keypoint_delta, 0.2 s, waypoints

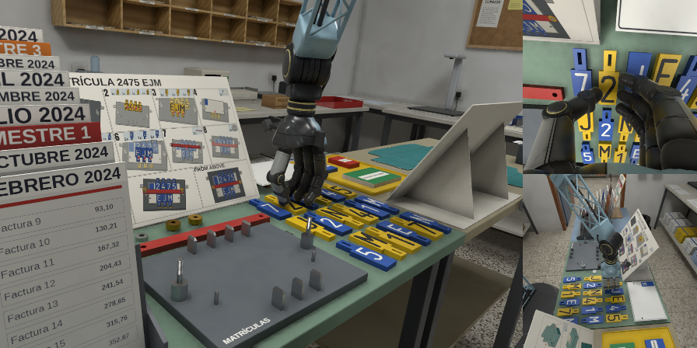R 95 298 861, 1 100 0, 72 0 69, 23, tips 0 -24 176, 30 22 178, 0 22 178, -30 22 178. Base. Camera 335, 3 29 96, 100 -9 0

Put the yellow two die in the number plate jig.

R500506499503500503497500497t500504500i500497500m500497500r500497500 B500500500
